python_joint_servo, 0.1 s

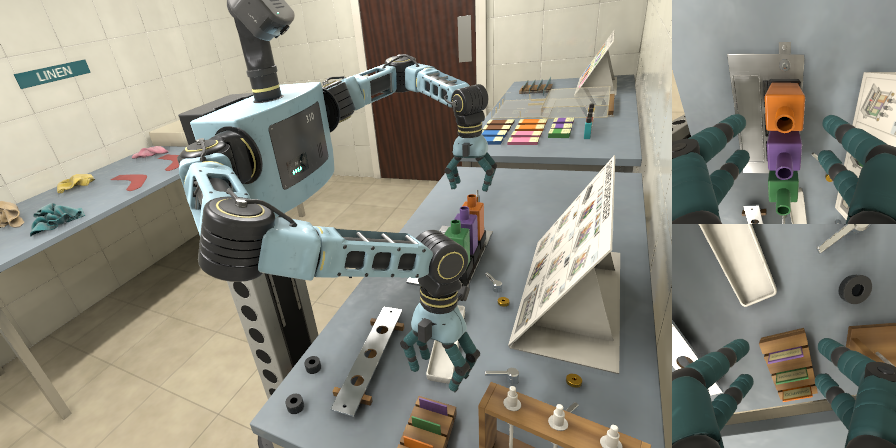R joints 89 44 -112 92 -95 72 -118, 489 -236 98, -2 -9 -100, 98 -22 0, 59, tips 19 -38 131, 19 38 131, -19 38 131, -19 -38 131. L joints 106 77 -113 118 -90 81 40, 406 322 198, 0 -1 -100, 100 -1 0, 66, tips 19 41 131, 19 -41 131, -19 -41 131, -19 41 131. Torso joints 761. Base. Camera 683 -747 686, -50 73 -46, 86 49 -17
right.servo_j([1.549, 0.772, -1.946, 1.613, -1.654, 1.265, -2.056])
right.gripper.move(0.059)
right.move_thumb(0.019, -0.038, 0.131)
right.move_index(0.019, 0.038, 0.131)
right.move_middle(-0.019, 0.038, 0.131)
right.move_ring(-0.019, -0.038, 0.131)
left.servo_j([1.855, 1.344, -1.977, 2.064, -1.569, 1.420, 0.698])
left.gripper.move(0.066)
left.move_thumb(0.019, 0.041, 0.131)
left.move_index(0.019, -0.041, 0.131)
left.move_middle(-0.019, -0.041, 0.131)
left.move_ring(-0.019, 0.041, 0.131)
torso.move(0.761)
base.move(0.000, 0.000, 0.000)

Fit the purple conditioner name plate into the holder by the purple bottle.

right.servo_j([1.528, 0.799, -1.973, 1.632, -1.712, 1.214, -2.302])
left.gripper.move(0.067)
left.move_thumb(0.019, 0.042, 0.131)
left.move_index(0.019, -0.042, 0.131)
left.move_middle(-0.019, -0.042, 0.131)
left.move_ring(-0.019, 0.042, 0.131)
